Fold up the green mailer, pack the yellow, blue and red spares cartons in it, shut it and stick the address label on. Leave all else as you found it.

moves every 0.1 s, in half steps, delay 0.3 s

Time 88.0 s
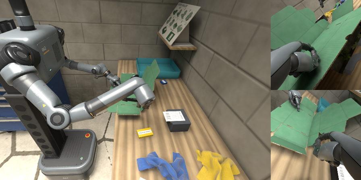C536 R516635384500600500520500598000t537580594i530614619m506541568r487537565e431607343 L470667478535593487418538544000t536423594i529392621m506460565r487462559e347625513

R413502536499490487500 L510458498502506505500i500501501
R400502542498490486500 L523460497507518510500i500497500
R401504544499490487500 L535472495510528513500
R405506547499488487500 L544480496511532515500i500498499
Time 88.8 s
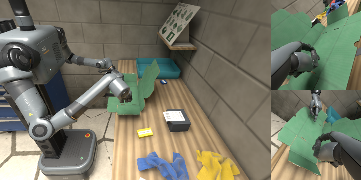C536 R490636396514599499510500600000t535578594i530610621m506540565r487538559e410620337 L477659478524596488425526560000t536423594i529390621m506460565r487462559e364621526

R434538573500496485500e446522515 L543484494511530515500
R437540574500496485500e448520516 L545488493511530515500
R439542569500496485500e449518518 L546502491510532513500
R447548558500494485500 L549530483506532508500
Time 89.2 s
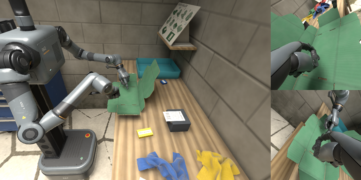C536 R473642409525597499504500600000t535578594i530610621m506540565r487538559e396626338 L486655477510599493439512578000t536423594i530390620m506460565r487462559e385615532

R461556546500494485500 L544544481502526504500
R480562529500494485500 L526528489500514500500
R493560514501494487500
R503550507501496488500
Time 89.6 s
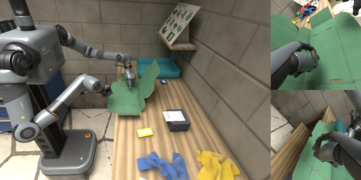C536 R460651424536593499501501600000t535578594i530610621m506540565r487538559e385630342 L496657475500600500459500591000t536423594i530390620m506460565r487462559e405610528

R509538505501498493500 L497504499
L500514500
R504504500 L500524500
L500526500
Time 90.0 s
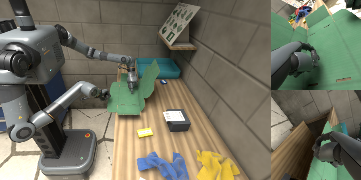C536 R458664429545589501498501600000t535578594i530610621m506540565r487538559e379630342 L499661473500600500465500594000t536423594i530390620m506460565r487462559e409610525

L498528501
hold
R504502498500500500500 L499524498
L500522496
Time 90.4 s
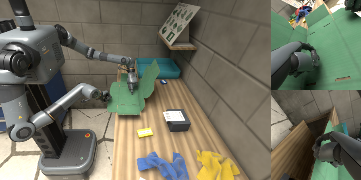C536 R459666429547589501497500600000t535578594i530610621m506540565r487538559e380630342 L499663473501600498465502594000t536423594i530389620m506460565r487462559e409610524

Li500503502
hold
R505502498 Li500504502
R507502497 Li500505502
